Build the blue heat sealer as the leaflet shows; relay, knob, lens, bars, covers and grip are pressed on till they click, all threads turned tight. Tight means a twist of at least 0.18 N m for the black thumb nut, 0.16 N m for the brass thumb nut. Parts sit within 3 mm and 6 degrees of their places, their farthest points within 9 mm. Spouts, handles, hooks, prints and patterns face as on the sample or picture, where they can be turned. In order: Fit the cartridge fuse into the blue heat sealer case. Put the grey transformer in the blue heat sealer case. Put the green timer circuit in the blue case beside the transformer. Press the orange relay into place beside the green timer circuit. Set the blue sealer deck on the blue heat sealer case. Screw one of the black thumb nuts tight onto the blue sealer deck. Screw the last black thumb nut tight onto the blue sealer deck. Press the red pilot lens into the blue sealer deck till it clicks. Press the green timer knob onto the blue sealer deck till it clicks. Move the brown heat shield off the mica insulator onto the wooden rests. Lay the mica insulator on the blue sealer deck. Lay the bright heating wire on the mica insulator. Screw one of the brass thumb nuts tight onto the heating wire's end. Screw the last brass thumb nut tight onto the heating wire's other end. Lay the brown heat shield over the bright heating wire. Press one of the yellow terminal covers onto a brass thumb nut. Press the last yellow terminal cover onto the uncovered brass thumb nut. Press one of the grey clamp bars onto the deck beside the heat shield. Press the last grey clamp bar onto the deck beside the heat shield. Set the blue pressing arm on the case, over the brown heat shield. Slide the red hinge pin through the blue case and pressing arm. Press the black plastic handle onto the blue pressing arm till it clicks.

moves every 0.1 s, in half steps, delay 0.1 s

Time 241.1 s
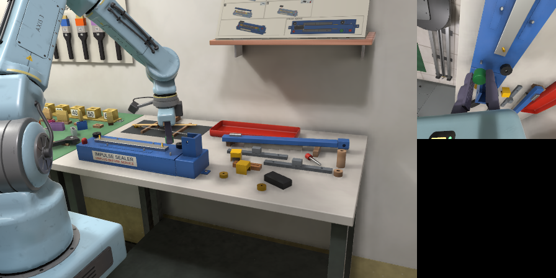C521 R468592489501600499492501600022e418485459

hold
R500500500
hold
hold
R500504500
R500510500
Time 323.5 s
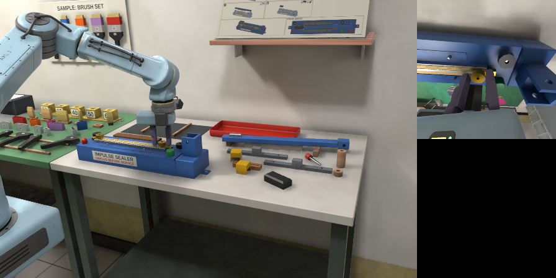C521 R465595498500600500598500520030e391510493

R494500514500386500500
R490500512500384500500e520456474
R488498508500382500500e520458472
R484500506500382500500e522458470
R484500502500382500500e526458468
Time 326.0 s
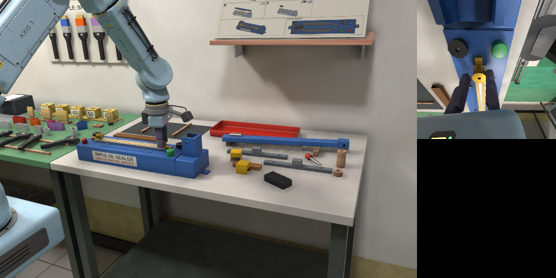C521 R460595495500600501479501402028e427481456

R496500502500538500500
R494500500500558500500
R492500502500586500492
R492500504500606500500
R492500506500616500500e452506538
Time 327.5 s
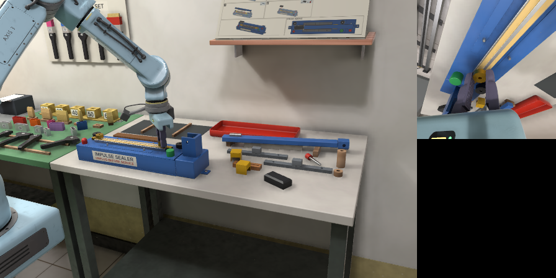C521 R461595500501600500483500599021e399494482

R510500500500616502500
R508500498500616502500
R508500496500618500500e472550534
R506500494500618500500e472554534
R506500492500616500500
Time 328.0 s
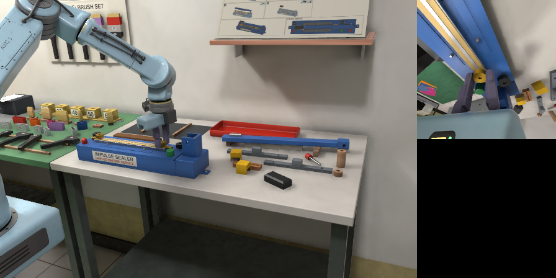C521 R463595499500600500587500549021e391507491

R504500490500614500500
R502500490500616500500
R498500490500616500500e480554522
R496500490500616500500e478560522
R494500492500614500500e478558520
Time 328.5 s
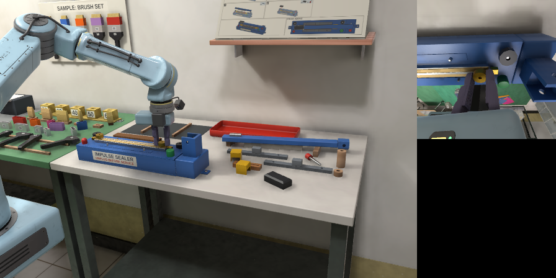C521 R463595496500600500589500454021e385521497

R494500492500616500500e478558518
R492500494500618500500
R490500496500618500500
R490500498500616500500
R490500500500612500500
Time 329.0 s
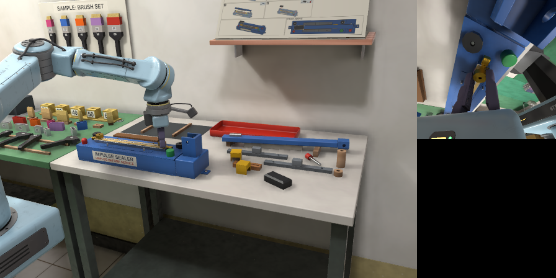C521 R461595495500600500500500400021e380536501

R492500500500592500500
R494500500500562500500e490554506
R496500500500534500500
hold
hold
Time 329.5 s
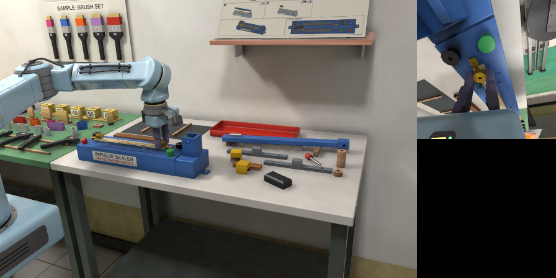C521 R460595495500600501441501419021e378546502

R498500494500496500510
R498500492500488500509
R500500490500470498500
R504500494500450498500
R510500498500422500500
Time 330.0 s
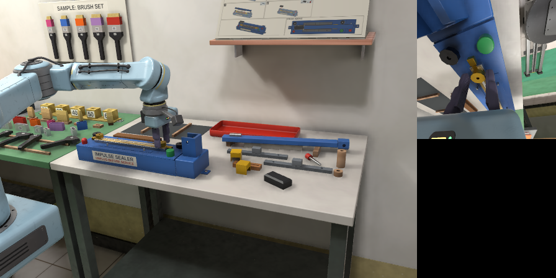C521 R459595494501600501455501411031e378543502

R514500498500400500500
R514500500500392500500
R514498504500386500500e520446490
R514498508500382500500
R512500510500382500500
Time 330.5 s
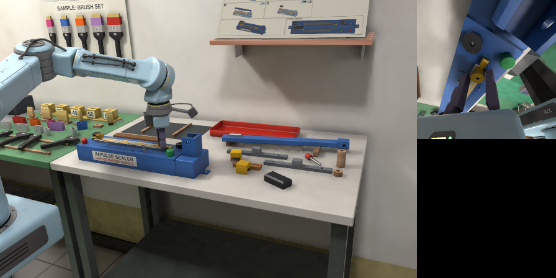C521 R463595494500600501558501418031e384528500

R508500512500384500500
R506500514500384500500
R502498516500384500500e518454484
R500498514500386500500
R496500514500384500500
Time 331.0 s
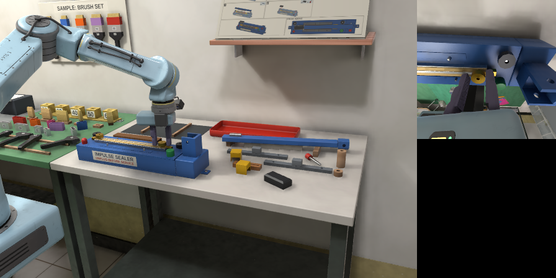C521 R465595498500600500600500504031e389513495

R494500512500384500500
R492498512500384500500
R488498510500384500500e516456474
R486500506500386500500e516460474
R484500504500386500500e520458472
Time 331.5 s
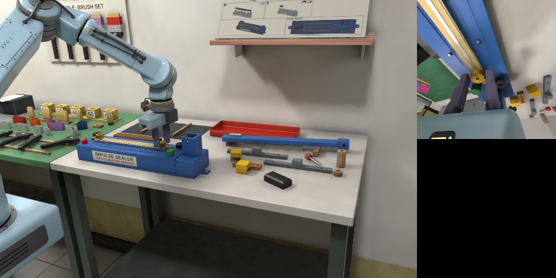C521 R462595501500600500541500591031e395500487

R486498500500382500500
R486500496500384500500
R486500492500384500500
R488500490500386500500
R490500490500386500500e532468464
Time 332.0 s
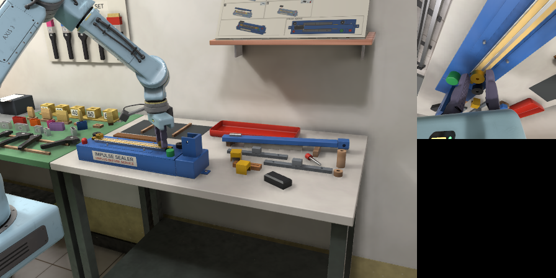C521 R458595500500600500437500578031e403489477

R494500486500384500500e534472464
R496500486500386500500e538474462
R500500484500386500500e542476460
R502500486500384500500e544480462
R506498486500386500500e544484462
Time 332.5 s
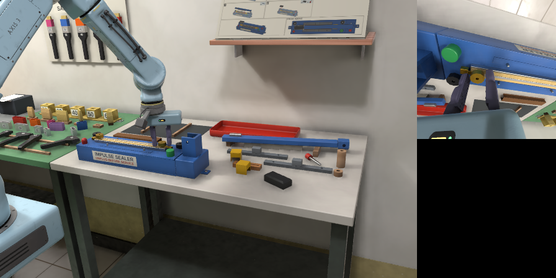C521 R457595496501600500405501468031e414482467

R508500488500384500500e546488462
R512500490500384500500e544494464
R514500492500384500500e544496464
R514500496500388502500e544500468
R512500502500408502500
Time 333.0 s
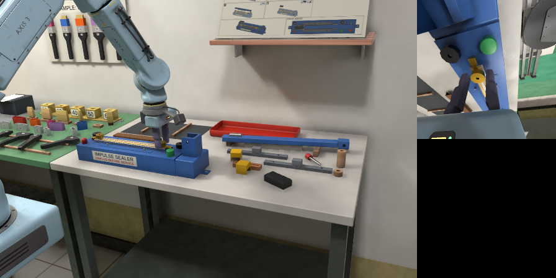C521 R460595494500600500486500401031e426480457

R508500506502434500500
R504500504502466500500
R502500500500490500500
hold
hold
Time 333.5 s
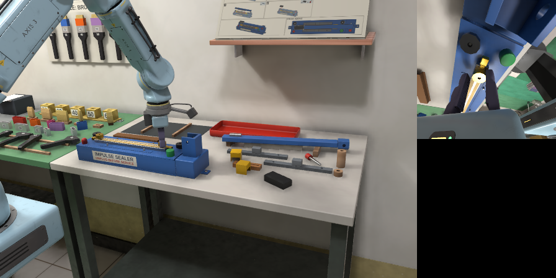C521 R461595495500600501517501401031e430481455

R498500502500508500486
R496500502500518500500
R496500502500536500500
R494500500500556500500
R492500502500580500500
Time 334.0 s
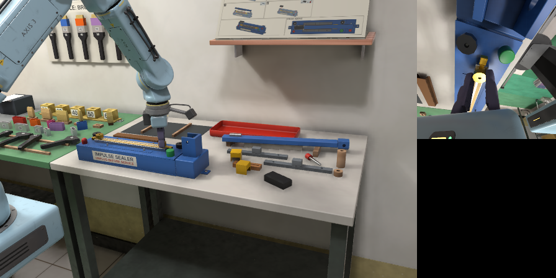C521 R461595495500600501497501400022e427481457

R490500502500600500500e460500530
R490500504500608500492e456504534
R492500506500610500500e456506534
R492500508500610500500
R494500508500610500500
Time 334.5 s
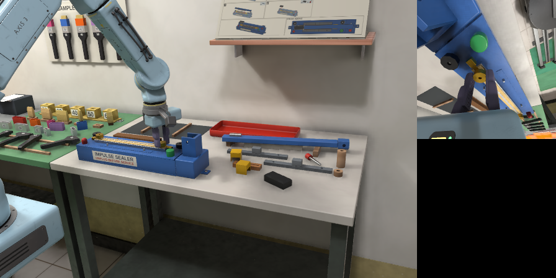C521 R459595496501600501416501446021e416482466

R496500510500608500500
R498500510500608500500
R500500510500610500500e456524540
R502500508500608500500e456528540
R504500508500610500500e460530538
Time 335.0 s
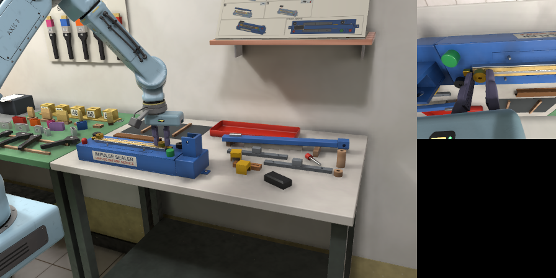C521 R459595499501600500411501545021e405487475

R506500506500610500500e464532536
R506500506500612502500
R508500504500608502500
R508500502500610502500
R508500500500612500500e470544534
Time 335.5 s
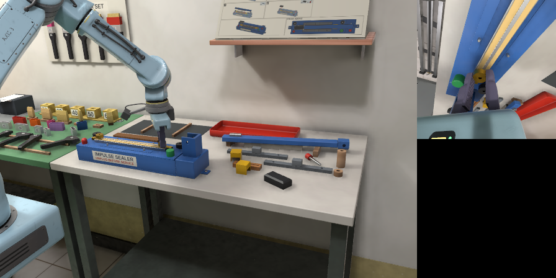C521 R461595500501600500494500600021e397496485

R508500498500612500500e470548534
R508500496500610500500e474548530
R506500494500610500500e478548528
R504500494500610502500
R502500492500608502500
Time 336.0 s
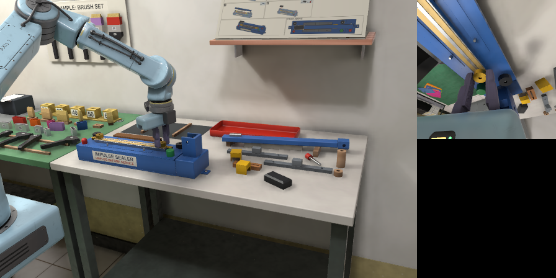C521 R463595499500600500589500545021e390509493

R502500492500608500500e480550522
R500500490500614500500e478554522
R498500492500612500500e480552520
R496500492500612500500e480552518
R492500492500610500500e478554516
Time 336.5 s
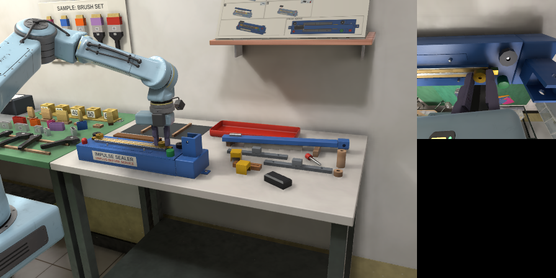C521 R464595496500600500585500447023e385523498

R490502492500594500490
R490502494500576500490
R492502496500556502490
R494502498500540502500
R496502500500524502500
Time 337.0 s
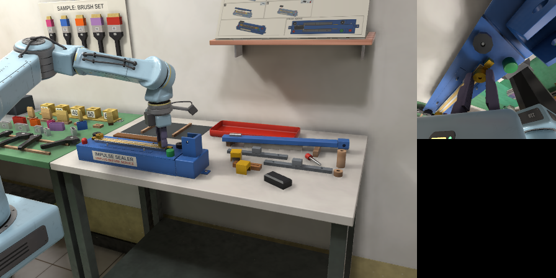C521 R462595495500600500539500408022e382531500

hold
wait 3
R500500500500500500500
hold
hold
hold
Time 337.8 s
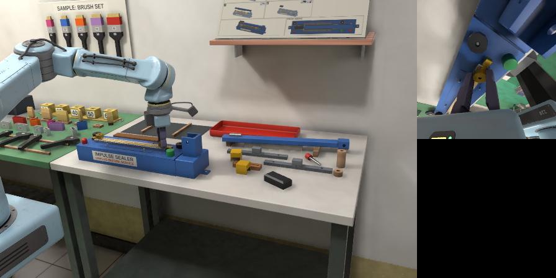C521 R462595495500600500533500406022e381532501

R500500500500500500510
R500500500500500500506
hold
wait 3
R498498500500500502512
R498494498
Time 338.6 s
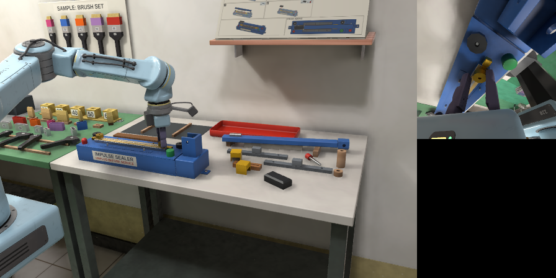C521 R462595495500600500532500405028e381532501

R498486498
R498478498
R496470506500494500500
R490468518500486500500
R474470544500468500500
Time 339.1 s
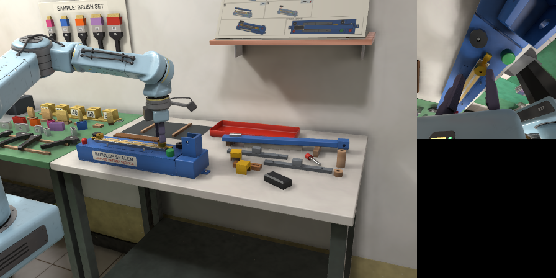C521 R461590496500600500535500406040e380527499

R458470568500448500500
R451476582500430500500
R451484584500420500500
R453494580500416500500e476476490
R454500572500418500500e484482492
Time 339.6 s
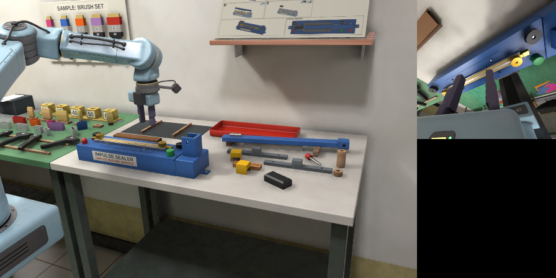C521 R449584517500600500586500448040e371518497

R458500570500418500500e490482492
R458500570500418500500e496484494
R454500574502416502500e500488496
R453500580500412502500e506490496
R451500582500410500500e510494498
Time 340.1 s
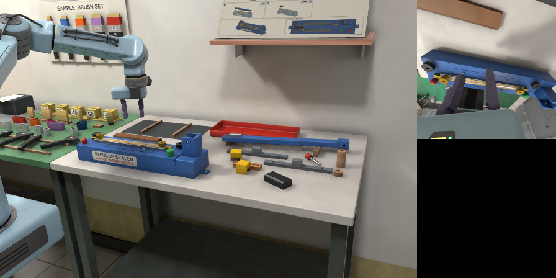C521 R438584536500600500598500518040e370514495

R451502582502410500500e514500502
R455514576502420500500e516514508
R460532568500434500500e516532514
R462554562500446500500
R466566554500458500500
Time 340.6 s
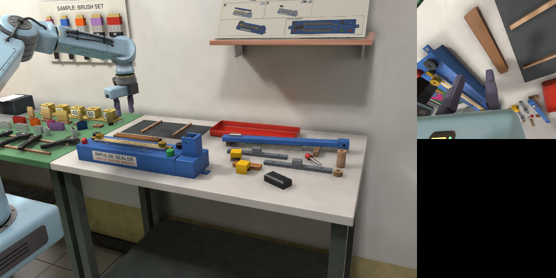C521 R426588557500600500560500580040e374520498

R476558540500472500500
R484540526502482500500
R492520514
hold
R500500500500500500500
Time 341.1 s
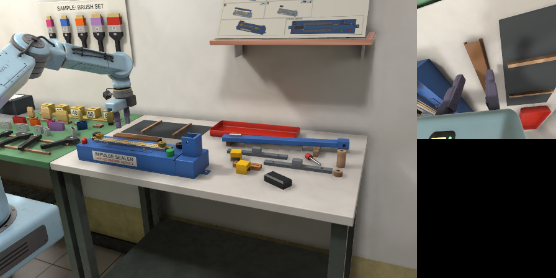C521 R421599565500600501543499590040e377528500

hold
R500502500
R500516500
R500532500
R500544500
R500544500500498500500
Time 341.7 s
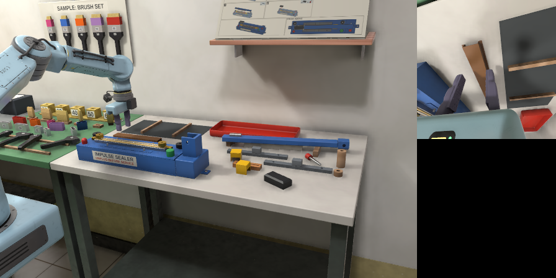C521 R421605565500600500543500590040e377532501

R498534498
R498522496
hold
R498502498
hold
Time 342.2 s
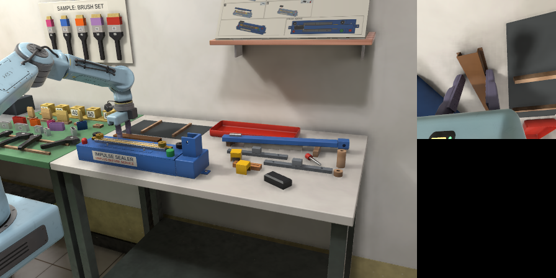C521 R421611565500600500542500591040e376534501

hold
R502500502500500500486
hold
R500500500
hold
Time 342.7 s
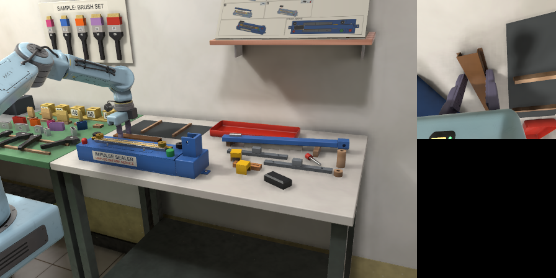C521 R421611565500600500542500591028e377534501

R500500500500500500496
hold
R500500500500500500496
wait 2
R500492500
R500482500
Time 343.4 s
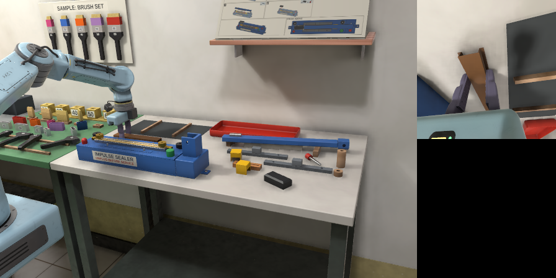C521 R421610565500600500542500591028e377534501

R500462496
R500444492
R502422486
R504410478
R504398468
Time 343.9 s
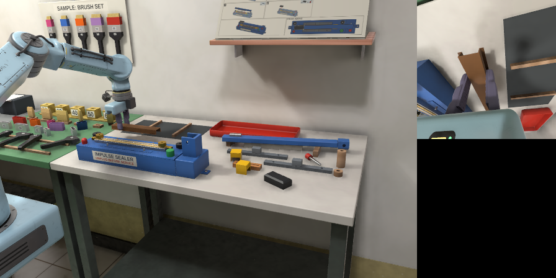C521 R421596562500600501542499591028e375521498

R504398460
R506418444e472426466
R508446426
R509474404
R513494386
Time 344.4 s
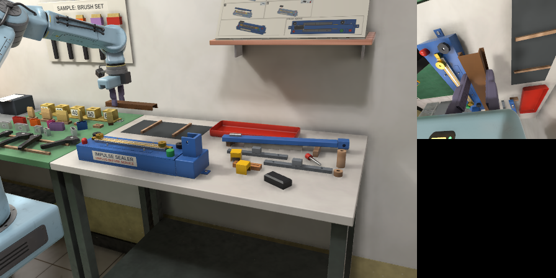C521 R422575547500600501542499591028e367500488

R511516392498502500500
R509534408
R508560426
R506576444
R504566468e500526516
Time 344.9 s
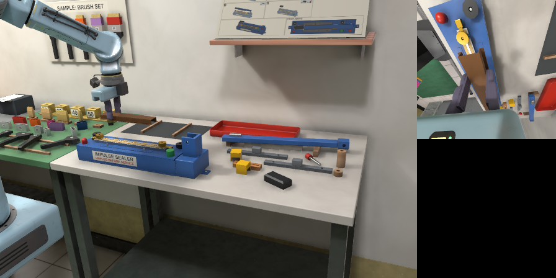C521 R425584521500600500543500590028e365494484

R504542484
R500520494
R500506498
hold
hold
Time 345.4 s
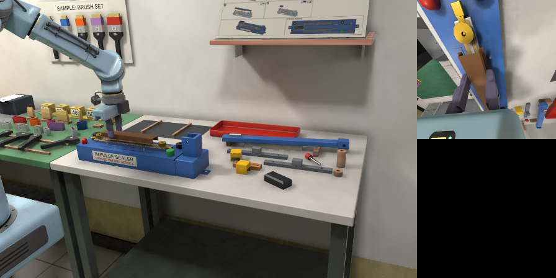C521 R425592518500600500543500590028e365497486

R500502500
R500508500
R500512500498498502500
R500512500
R500510500
R500510500
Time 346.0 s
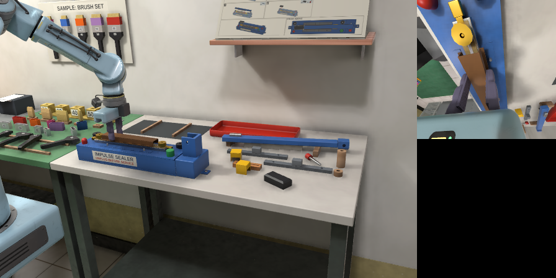C521 R425595518499600499542501591028e366498487

R500512500
R500512500
R500512500
R500510500
R500510500
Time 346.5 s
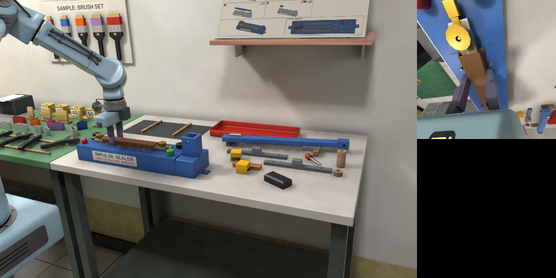C521 R425598518499600499542501591028e366500488

hold
R500500500
hold
hold
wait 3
R500500500500500500510
